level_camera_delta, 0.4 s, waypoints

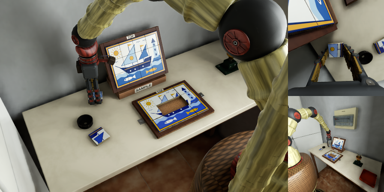R -196 808 799, 0 100 0, 13 0 -99, 56. Camera 1663, 0 72 70, 100 0 0

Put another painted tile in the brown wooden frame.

R552459443500489500494
